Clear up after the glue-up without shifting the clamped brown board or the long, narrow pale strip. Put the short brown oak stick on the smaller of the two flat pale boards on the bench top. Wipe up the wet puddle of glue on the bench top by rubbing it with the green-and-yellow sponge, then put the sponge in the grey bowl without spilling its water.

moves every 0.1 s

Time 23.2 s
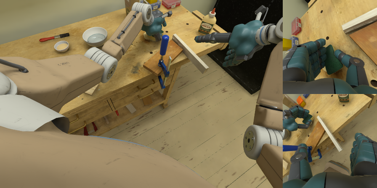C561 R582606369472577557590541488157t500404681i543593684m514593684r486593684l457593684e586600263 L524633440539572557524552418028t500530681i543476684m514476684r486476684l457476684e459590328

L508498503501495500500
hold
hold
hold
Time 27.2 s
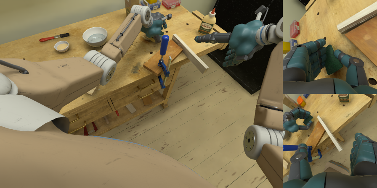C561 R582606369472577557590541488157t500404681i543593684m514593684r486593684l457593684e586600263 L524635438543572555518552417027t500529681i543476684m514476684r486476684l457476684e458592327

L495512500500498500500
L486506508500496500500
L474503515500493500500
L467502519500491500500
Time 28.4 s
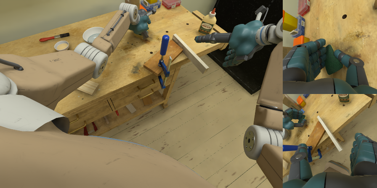C561 R582606369472577557590541488157t500404681i543593684m514593684r486593684l457593684e587600263 L501638451530572563537552423027t500529681i543476684m514476684r486476684l457476684e451588331

L521504483501506500500
L527502479500508500500
L528502479499508500500
L528501479499508500500
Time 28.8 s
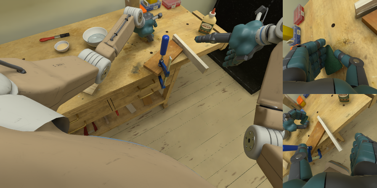C561 R582606369472577557590541488157t500404681i543593684m514593684r486593684l457593684e587600263 L510638445535571560529553420027t500528681i543476684m514476684r486476684l457476684e453591328

L528501478499508500500
L527501478499508500500
L526501479499508499500
L516501486499505499500
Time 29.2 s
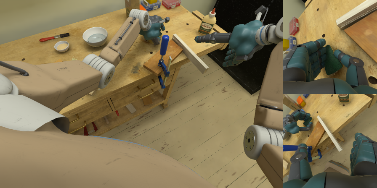C561 R582606369472577557590541488157t500404681i543593684m514593684r486593684l457593684e587600263 L521638437542571556520553418027t500528681i543476684m514476684r486476684l457476684e456594325

hold
hold
hold
L488501507499496500500
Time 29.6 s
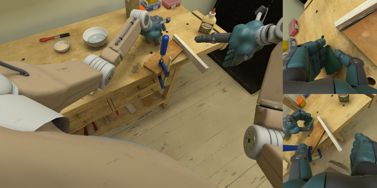C561 R582606369472577557590541488157t500404681i543593684m514593684r486593684l457593684e587600263 L522638436542571556519553417027t500528681i543476684m514476684r486476684l457476684e457594325

L474501517499492500500
L466501522499490500500
L464501522500490500500
L463501522500490500500
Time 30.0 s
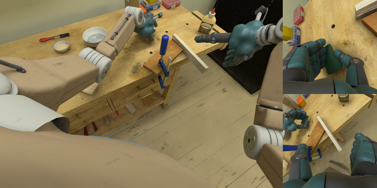C561 R582607369472577557590541488157t500404681i543593684m514593684r486593684l457593684e586600263 L509638446535571561531552421027t500528681i543476684m514476684r486476684l457476684e453590329

L465501521500490500500
L479500518500493501500
L495500514
L506500511500500501500
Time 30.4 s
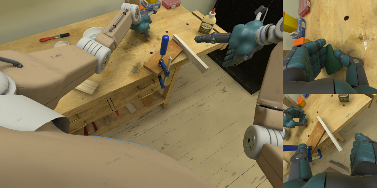C560 R582606369472577557590541488157t500404681i543593684m514593684r486593684l457593684e587600263 L503638455530572563537552423027t500528681i543476684m514476684r486476684l457476684e454584334

L511500507500501500500
L519500495500504500500
L526500482500507500500
R500498498 L530500476500509500500
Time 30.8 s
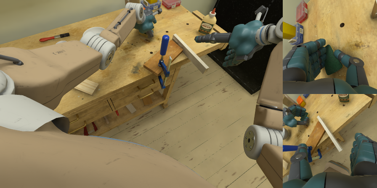C561 R582606369472577557590541488157t500404681i543593684m514593684r486593684l457593684e587600263 L511638453534572561531553421027t500528681i543476684m514476684r486476684l457476684e459580335

L530500475500509500500
L531501474499509500500
L528501476499509500500
L519501483499506499500
